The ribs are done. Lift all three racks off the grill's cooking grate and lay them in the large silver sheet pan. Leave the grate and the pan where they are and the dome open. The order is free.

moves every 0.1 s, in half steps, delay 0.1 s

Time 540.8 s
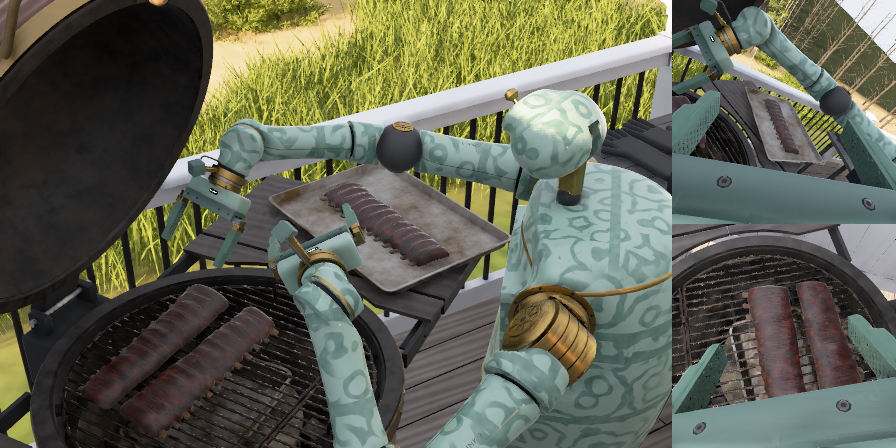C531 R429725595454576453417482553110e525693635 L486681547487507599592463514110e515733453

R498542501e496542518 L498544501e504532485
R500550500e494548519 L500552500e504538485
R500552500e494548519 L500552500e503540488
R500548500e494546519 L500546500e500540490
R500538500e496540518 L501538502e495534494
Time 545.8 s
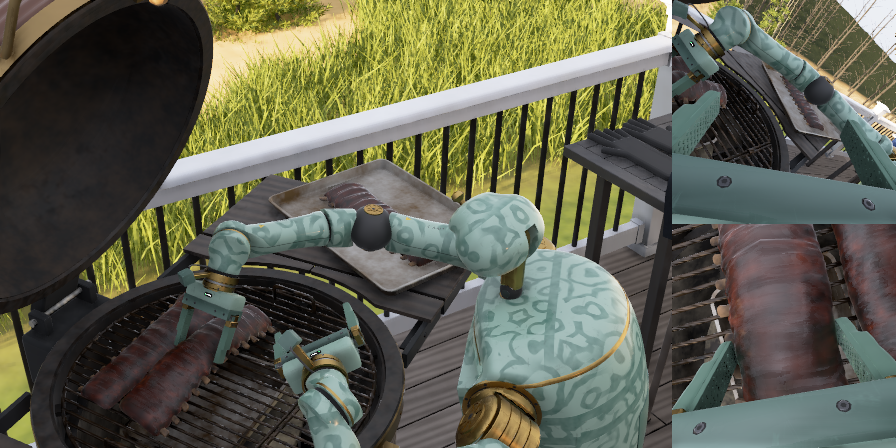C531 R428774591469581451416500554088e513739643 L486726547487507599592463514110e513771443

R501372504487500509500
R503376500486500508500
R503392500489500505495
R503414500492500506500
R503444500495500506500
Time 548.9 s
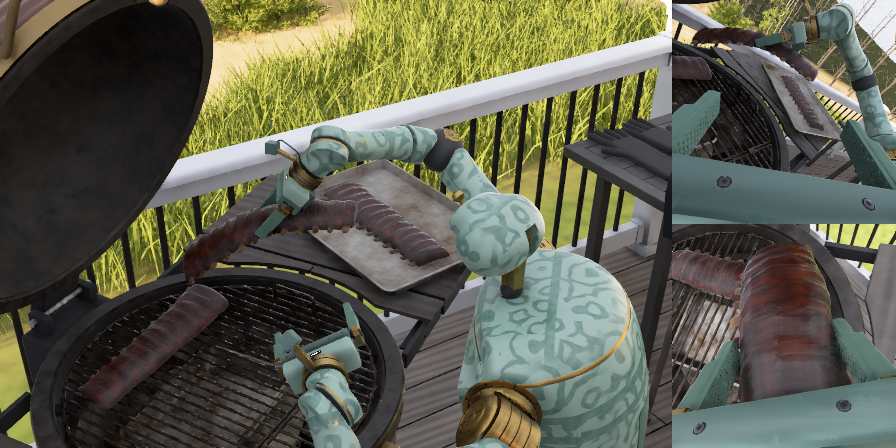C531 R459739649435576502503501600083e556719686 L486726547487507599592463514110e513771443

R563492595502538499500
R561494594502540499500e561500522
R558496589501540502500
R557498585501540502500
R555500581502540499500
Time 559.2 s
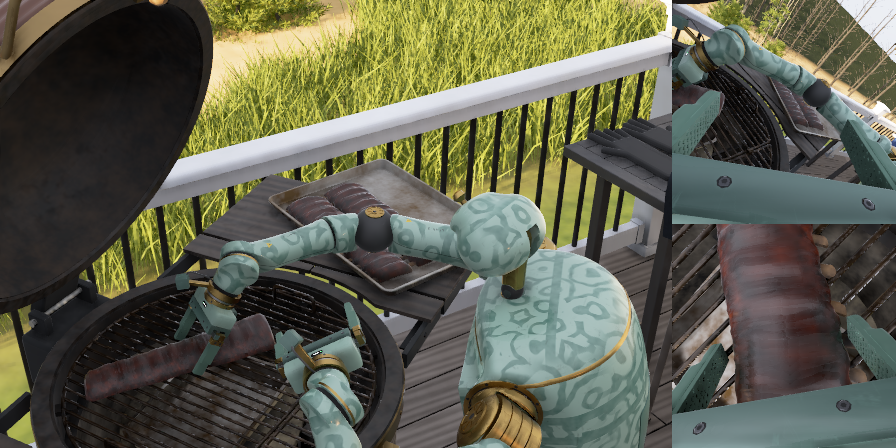C531 R420789602449582475455499589105e514745647 L487725547487507599592463514110e513771443

hold
R500510497500500497495
hold
R500510497499500498495
hold
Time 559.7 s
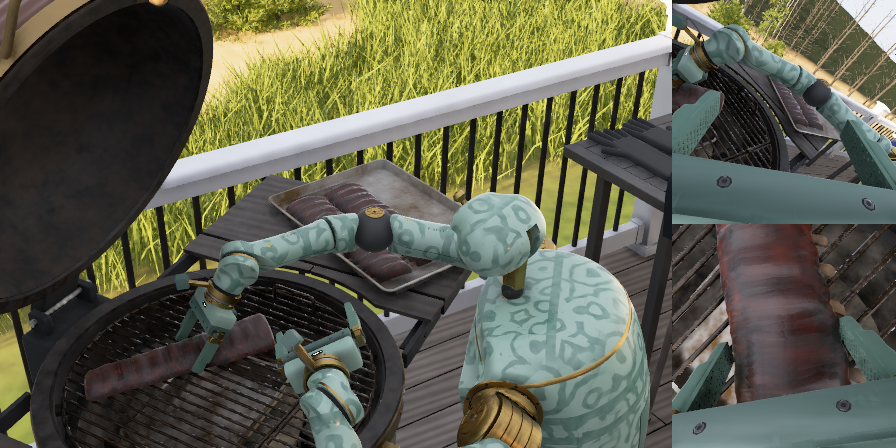C531 R420789602450583476455499590094e514745647 L487725547487507599592463514110e513771443

R500510497499500498495
hold
R500496497
R500470497
R500434497497500500495
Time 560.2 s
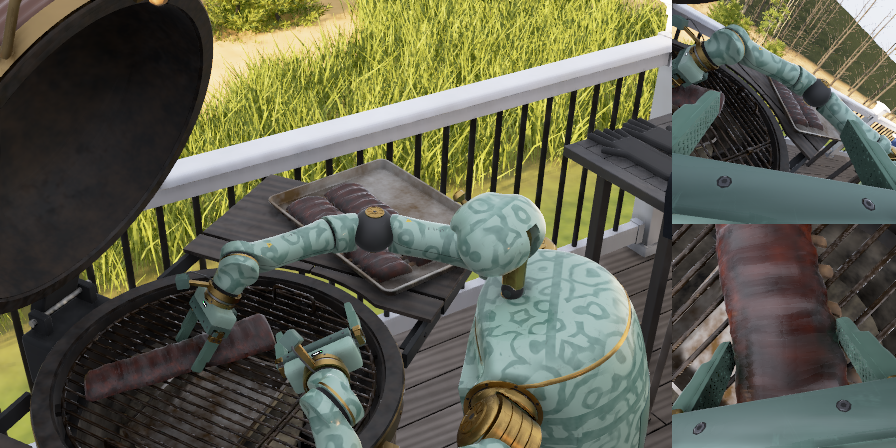C531 R420789602450583476456499590091e514744646 L486726547487507599592463514110e513771443

R502402499496500505500
R503386500496500508495
R506374501495500511500
R504374502495500511500
R503376500495500511500
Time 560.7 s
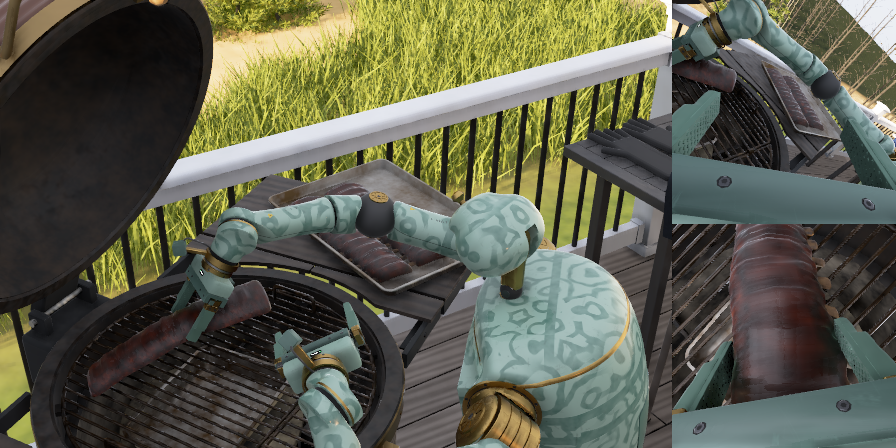C531 R420764602446580473455500590087e516731646 L486726547487507599592463514110e513771443

R503394500494500509495
R504416499496500508500
R503446500
R503472500
R503490500498500501495
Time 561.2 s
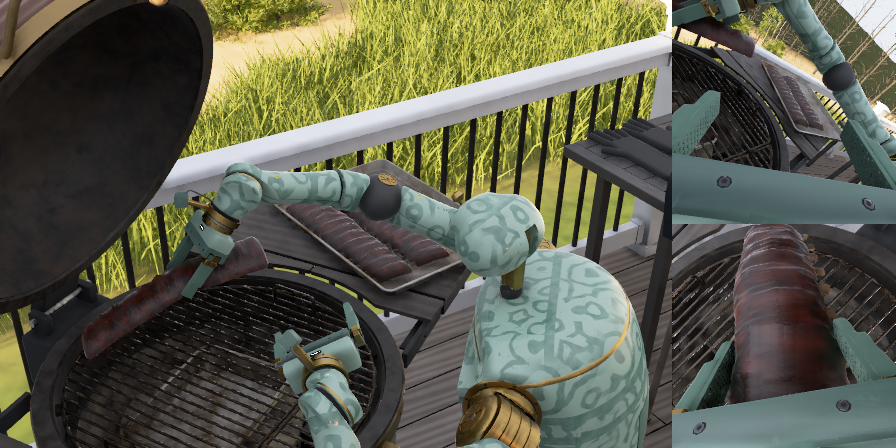C531 R421743602442576471456500590086e517723643 L486726547487507599592463514110e513771443

hold
R503494500
hold
R504494499500500503505
hold
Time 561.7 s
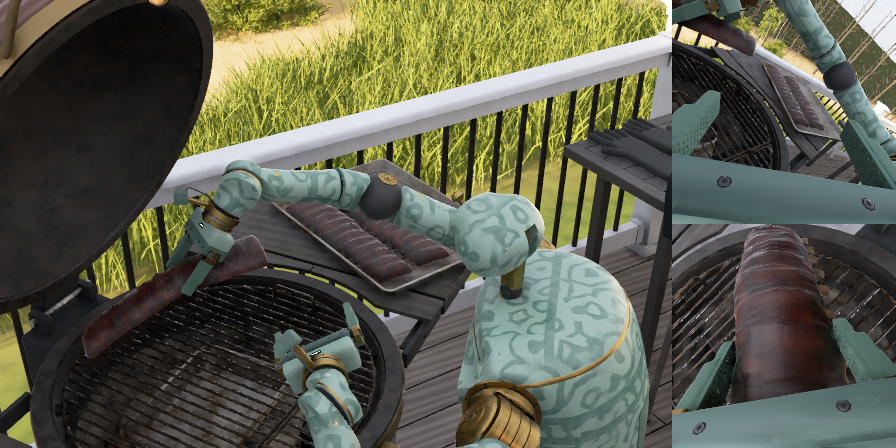C531 R420743602442576471456500590085e517723644 L486726547487507599592463514110e513771443

R503494500
R505492504
R521490522498506501500
R542488546496514501500
R560486572496522501500
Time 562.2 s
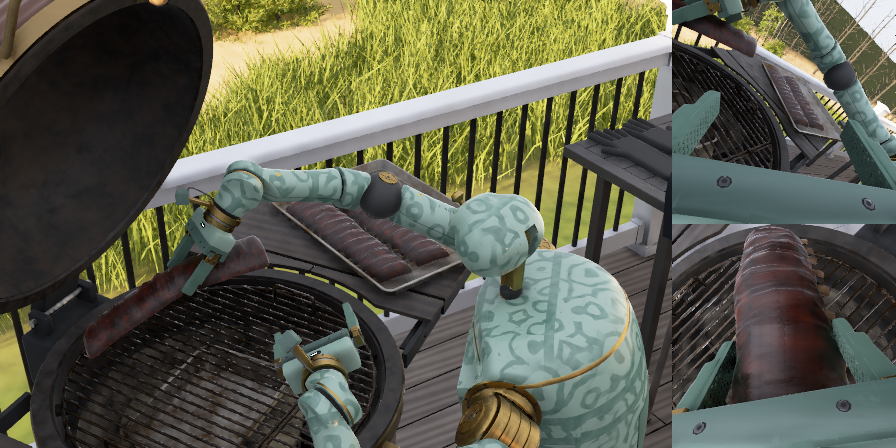C531 R423743605441576472458500591085e520723651 L486726546487507599592462514110e513771443

R572484584496526501500
R576484586494526499500
R577484588494526499500
R577486588494528499500
R578486589494530499500
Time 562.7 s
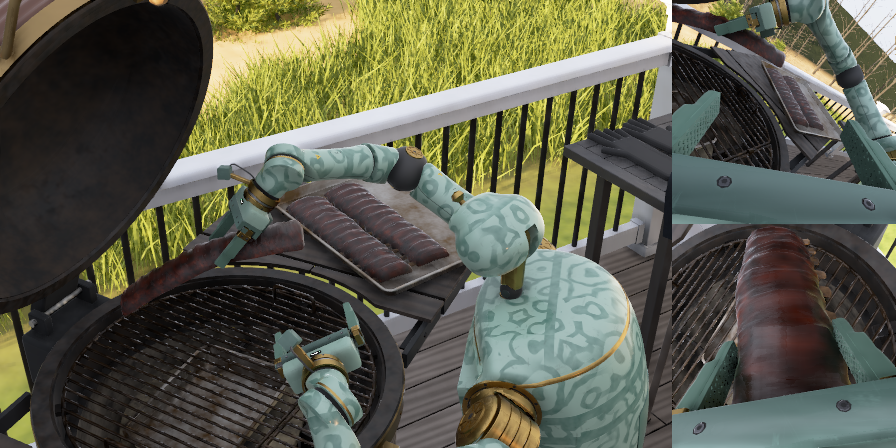C531 R440741626436575483480505598085e537721674 L486726547487507599592463514110e513771443

R578486586494530499500
R578486586494530499500
R578488586494532499500
R578490586494532499500
R580488585494532499500
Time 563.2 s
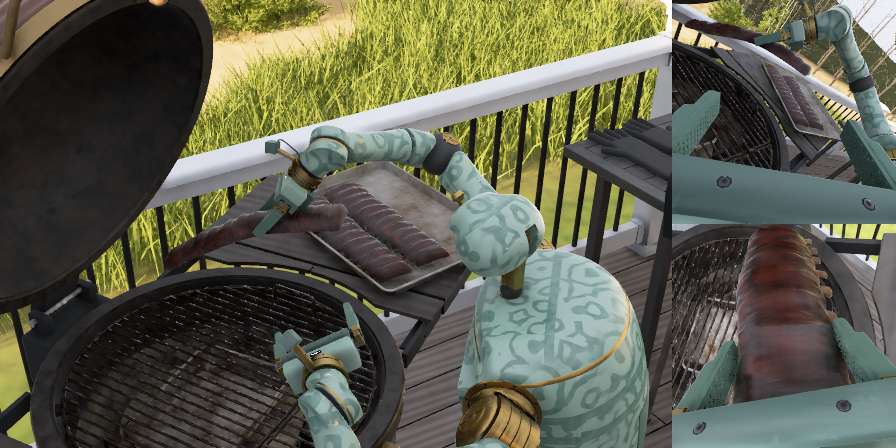C531 R459739649434575497508510599084e557722688 L486726547488507599592463514110e513771443

R582488584494532499500
R580490582496528501500
R582490584497524502500e585520527
R580492582497520502500
R583492583497520502500
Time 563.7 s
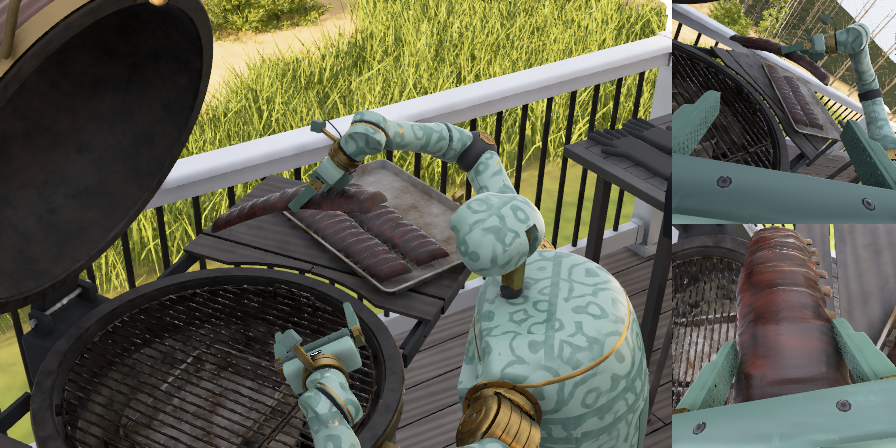C531 R479738671434575510532515594084e578727696 L486726547488507599592463514110e513771443

R584492580497522502500
R584492580497522502500
R585496579497524502500
R584498577500524503500
R587498578498526504500
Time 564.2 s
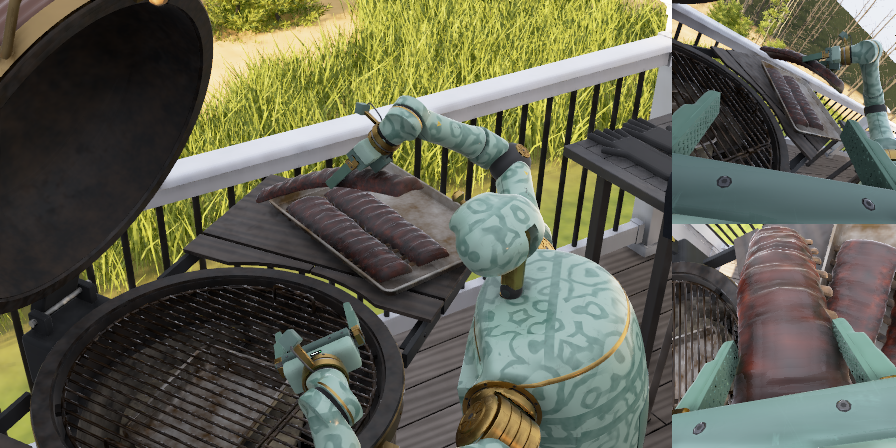C531 R500738693436574520549519585084e596739698 L486726547487507599592463514110e513771443

R587498575497526502500
R587498575497526502500
R588498577497526502500
R588498577497526502500
R590500575497526502500
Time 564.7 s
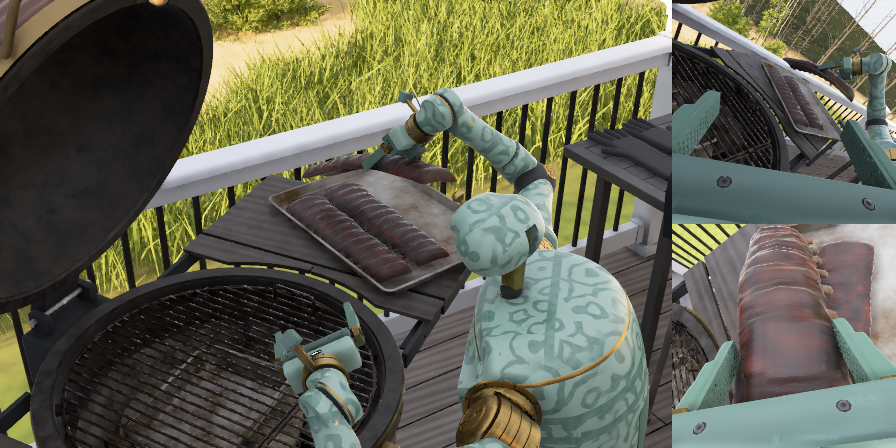C531 R522740713440573532566523571084e610750697 L486726547487507599592463514110e513771443

R588506572498528504500
R585516569498528501500
R571542550501520492500
R553570528504510482500
R531588505506502478500
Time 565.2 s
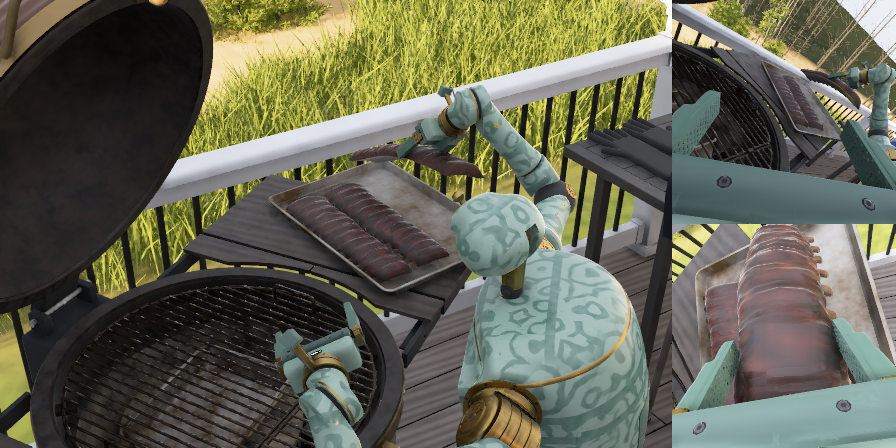C531 R543747730450575543580522556085e620759692 L486725547487507599592463514110e513771443

R520592493506500478500
R515592487506498478500
R515590487506498478500
R512576489504498485500
R508562491501500492505
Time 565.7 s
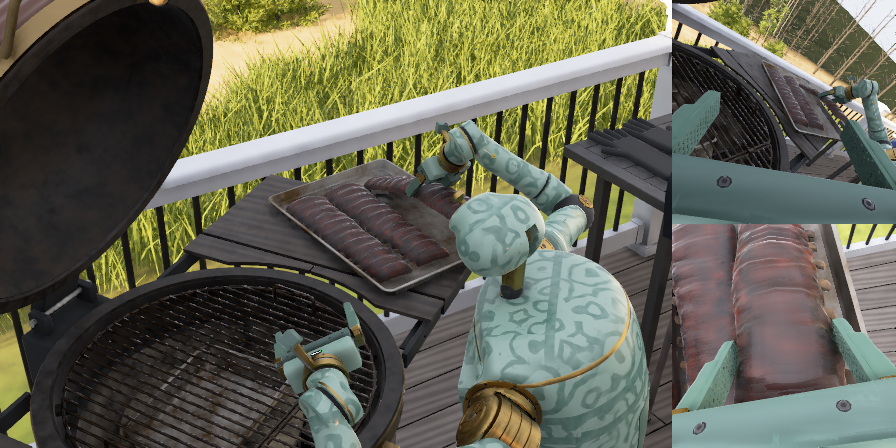C531 R547773729465581547582503557084e629763687 L486726547487507599592463514110e513771443

R506548491
R506538491500500497500
R504520495
R502506496
R502500499
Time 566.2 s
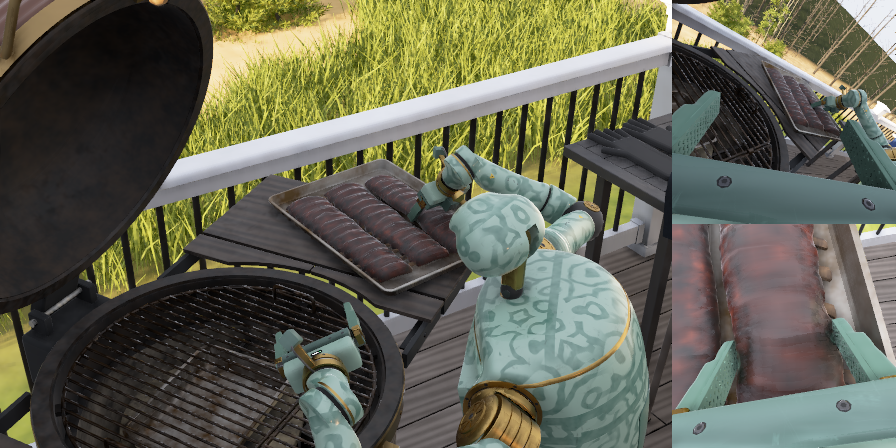C531 R548783727468582547582500557084e631765684 L486726547487507599592463514110e513771443

hold
R502498499
R502500499500500500516
hold
hold
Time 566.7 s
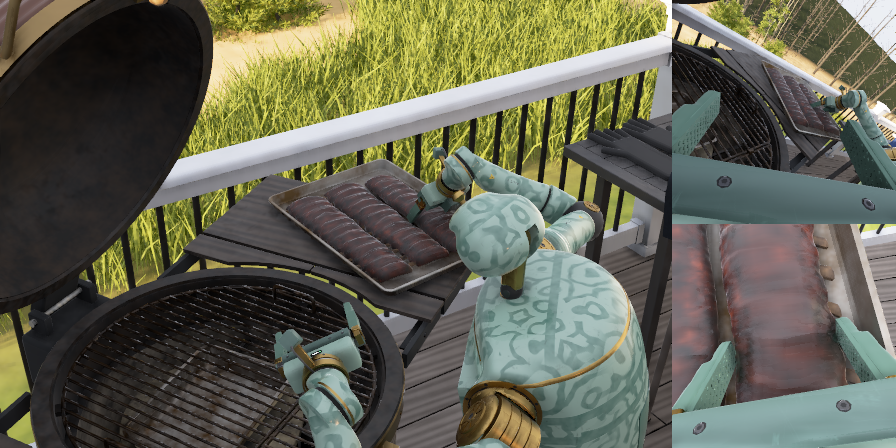C531 R548783727468582547582500557100e631765684 L486726547487507599592463514110e513771443

hold
R500494500
R500468500
R500438497e483484515
R501414492
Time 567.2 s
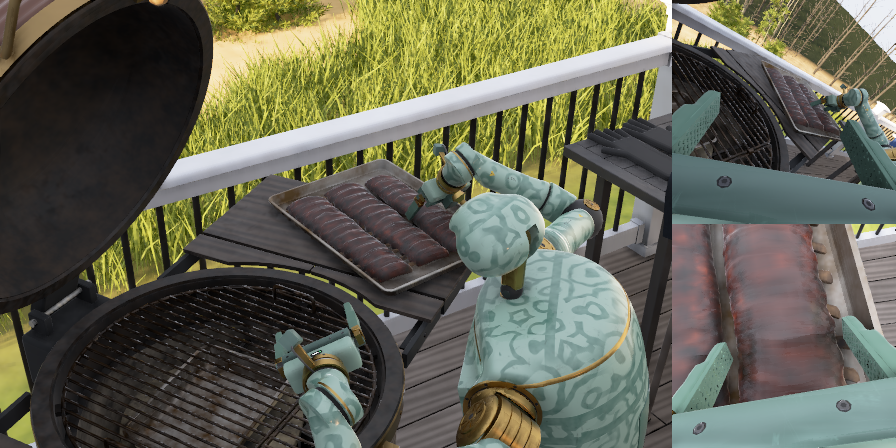C531 R548777727468582547582500557100e630763686 L486726547487507599592463514110e513771443

R505404486497500500510
R508400477496500498500
R510404470495500496500e482440516 Le500498500
R510420473495500496500e485442511
R509440478e488456507
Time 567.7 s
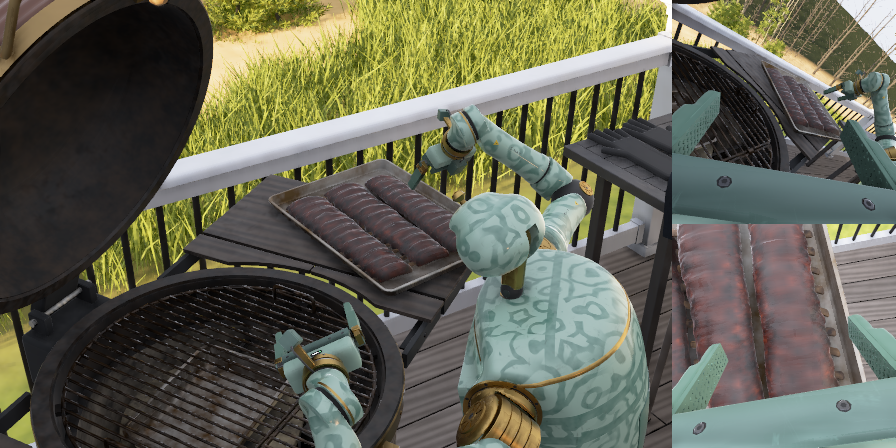C531 R550754722469584544582500557110e625751690 L486726547487507599592463514110e513771443

R505468489499500498500
R502490496
hold
hold
hold
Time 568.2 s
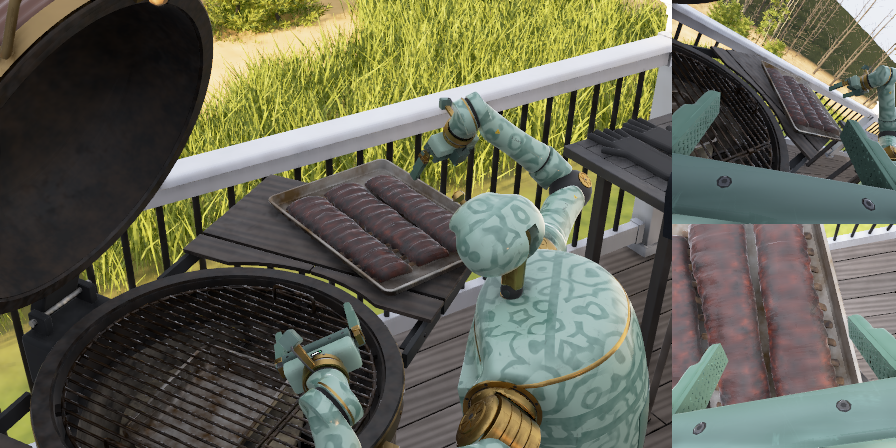C531 R551750720470585544582500557110e624748691 L486726547487507599592463514110e513771443

hold
hold
hold
hold
hold
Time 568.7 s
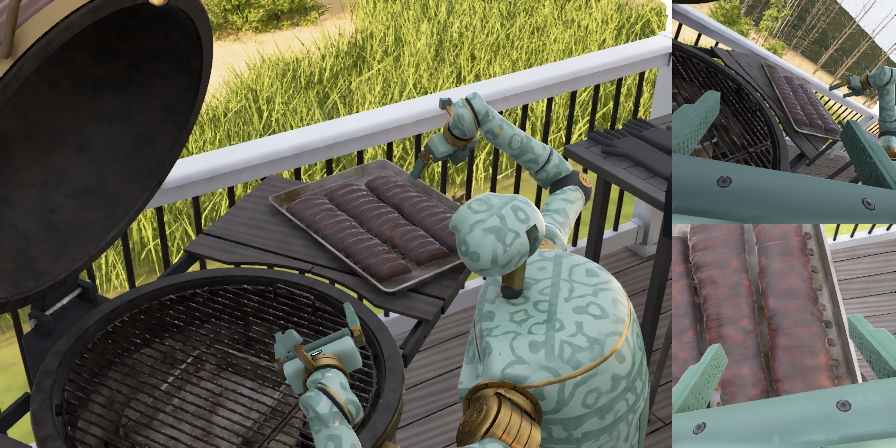C531 R551750720470585544582500557110e624748691 L486726547487507599592463514110e513771443

done
